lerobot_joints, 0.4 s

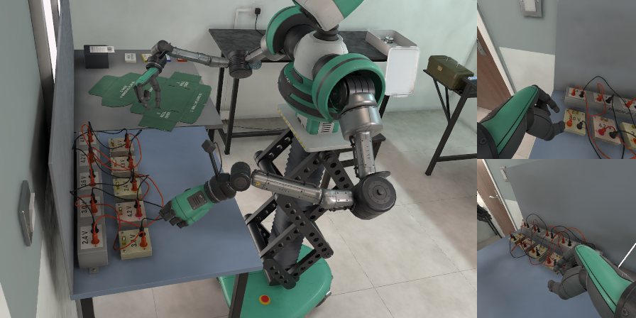R joints 23 41 -8 90 85 -74 0, 499 -226 192, -23 60 -76, 93 35 0, 10, tips 15 29 125, 15 65 126, 6 44 74, -10 40 66, -22 39 59. L joints 3 58 -5 111 47 -48 69, 525 315 192, 31 -54 -78, -86 -51 2, 10, tips 15 -29 124, 15 -65 126, 6 -43 74, -10 -40 66, -22 -39 60. Torso joints 341. Base. Camera 677 1140 972, -29 -76 -58, -95 28 12
{"right_j1.pos": 23.2, "right_j2.pos": 40.6, "right_j3.pos": -8.1, "right_j4.pos": 90.3, "right_j5.pos": 84.9, "right_j6.pos": -74.2, "right_j7.pos": -0.2, "right_grip.pos": 10, "right_thumb_x.pos": 14.6, "right_thumb_y.pos": 29.3, "right_thumb_z.pos": 124.6, "right_index_x.pos": 14.9, "right_index_y.pos": 64.8, "right_index_z.pos": 125.6, "right_middle_x.pos": 6.3, "right_middle_y.pos": 43.5, "right_middle_z.pos": 74.2, "right_ring_x.pos": -9.8, "right_ring_y.pos": 40.1, "right_ring_z.pos": 65.8, "right_little_x.pos": -21.6, "right_little_y.pos": 39.3, "right_little_z.pos": 59.1, "left_j1.pos": 3.3, "left_j2.pos": 58.1, "left_j3.pos": -5.1, "left_j4.pos": 110.9, "left_j5.pos": 47.2, "left_j6.pos": -48.1, "left_j7.pos": 68.7, "left_grip.pos": 10, "left_thumb_x.pos": 14.6, "left_thumb_y.pos": -29.3, "left_thumb_z.pos": 124.5, "left_index_x.pos": 14.9, "left_index_y.pos": -64.6, "left_index_z.pos": 125.8, "left_middle_x.pos": 6.5, "left_middle_y.pos": -43.3, "left_middle_z.pos": 74.0, "left_ring_x.pos": -9.6, "left_ring_y.pos": -40.4, "left_ring_z.pos": 65.7, "left_little_x.pos": -21.5, "left_little_y.pos": -38.7, "left_little_z.pos": 59.9, "t1.pos": 340.7, "forward.pos": 0.0, "left.pos": 0.0, "turn_left.pos": 0.0}

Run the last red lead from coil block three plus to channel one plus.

{"done": true}
